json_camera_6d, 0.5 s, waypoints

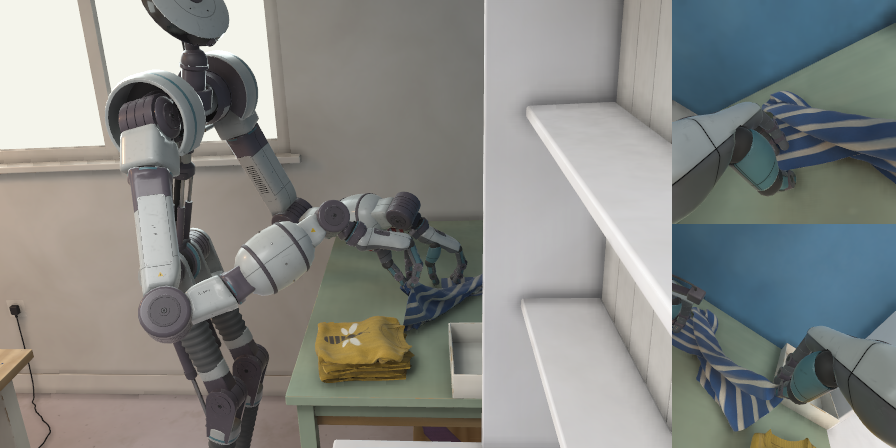R 180 138 1717, 38 88 29, 92 -32 -23, 0, tips 21 47 154, 31 62 155, 6 62 154. L 325 160 2035, 7 94 35, -98 13 -16, 38, tips 21 -29 153, 30 -87 154, 6 -87 154. Base. Camera 1685, -7 -93 -35
{"right": {"position": [0.180, 0.138, 1.717], "rotation": [0.111, -0.353, 0.929, 0.919, -0.319, -0.231], "gripper": 0.000, "thumb": [0.021, 0.047, 0.154], "index": [0.031, 0.062, 0.155], "middle": [0.006, 0.062, 0.154]}, "left": {"position": [0.325, 0.160, 2.035], "rotation": [0.201, 0.327, -0.923, -0.977, 0.135, -0.165], "gripper": 0.038, "thumb": [0.021, -0.029, 0.153], "index": [0.030, -0.087, 0.154], "middle": [0.006, -0.087, 0.154]}, "base": [0.000, 0.000, 0.000]}

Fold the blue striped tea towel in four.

{"right": {"position": [0.181, 0.138, 1.717], "rotation": [0.111, -0.353, 0.929, 0.919, -0.319, -0.231], "gripper": 0.000, "thumb": [0.026, 0.083, 0.139], "index": [0.028, 0.040, 0.144], "middle": [0.007, 0.053, 0.149]}, "left": {"position": [0.325, 0.162, 2.037], "rotation": [0.201, 0.328, -0.923, -0.977, 0.131, -0.166], "gripper": 0.023, "thumb": [0.021, -0.037, 0.153], "index": [0.030, -0.080, 0.154], "middle": [0.006, -0.078, 0.154]}, "base": [0.000, 0.000, 0.000]}
